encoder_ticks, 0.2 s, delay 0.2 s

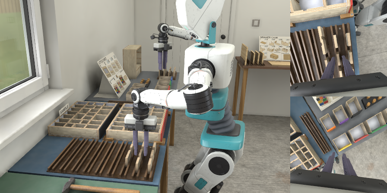R joints 120 72 -101 106 -76 104 62, 400 -379 239, 0 0 -100, -45 -89 0, 30. L joints 88 104 -103 136 -101 79 -46, 252 403 42, 0 0 -100, -98 -19 0, 30. Torso joints 326. Base. Camera -151 1438 666, 33 -89 -32, -94 -35 0
3411,2864,901,3253,1184,3236,2753,30,3047,3227,874,3594,901,2948,1530,30,326,0,0,2048

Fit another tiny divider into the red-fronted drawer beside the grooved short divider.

3411,2864,901,3253,1184,3236,2753,30,3036,3223,862,3589,886,2929,1533,0,326,0,0,2048
